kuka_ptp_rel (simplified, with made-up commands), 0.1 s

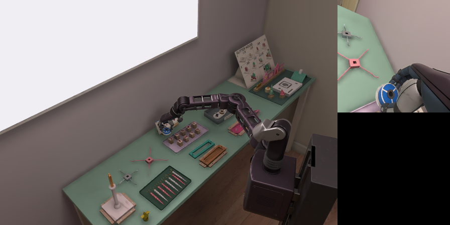R joints 103 56 -103 82 -93 53 -162, 603 -290 134, 0 1 -100, 98 19 1, 35, tips 13 15 104, 20 62 105, 5 62 105, -9 36 47, -18 36 43. Torso joints 544. Base. Camera 105 781 1173, 32 -72 -62, -93 -37 -5

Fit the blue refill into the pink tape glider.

PTP_REL {A1 -0.01, A2 -0.11, A3 -0.01, A4 -0.08, A5 -0.02, A6 0.02, A7 0.04}
GRIP(19.9)
SET_base({forward -23.2, left -19.3, turn_left -2.23})
